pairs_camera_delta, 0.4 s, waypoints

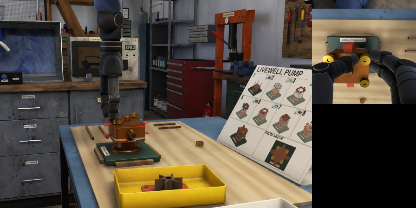R -131 22 1076, -1 99 16, -25 -16 95, 22, tips 0 -23 176, 15 21 177, -15 22 178. Base. Camera 331, 1 -99 -16

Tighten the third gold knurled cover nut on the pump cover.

position x=+2 y=+0 z=+0 rotation rx=+0.0 ry=-44.6 rz=-7.4 grip=+4 thumb thumb_x=+0 thumb_y=-2 thumb_z=+0 index index_x=+0 index_y=+2 index_z=+0 middle middle_x=+0 middle_y=+2 middle_z=+0 | base forward=+0 left=+0 turn_left=+0.0
